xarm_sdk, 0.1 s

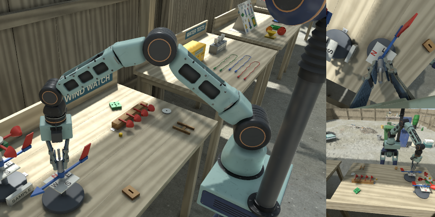R 575 258 173, 1 0 -100, -68 -73 -1, 19. Base. Camera -87 819 919, 39 -76 -52, -86 -50 9
arm.set_servo_cartesian([574.7, 257.8, 172.6, -179.4, -0.5, -43.0])
arm.set_gripper_position(116)
base.move(0.0, 0.0, 0.0)

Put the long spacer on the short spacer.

arm.set_gripper_position(246)
base.move(-0.1, 0.0, 0.0)
